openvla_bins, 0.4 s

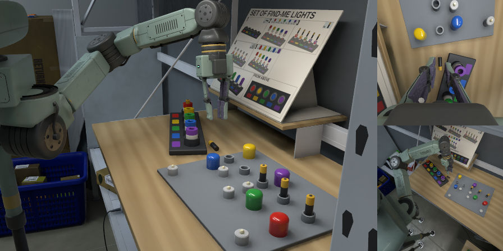R 72 -34 915, 5 98 17, -96 9 -25, 21. Base. Camera 376, -1 -94 -33

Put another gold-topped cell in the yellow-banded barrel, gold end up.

128 138 131 128 125 127 45 128 128 128
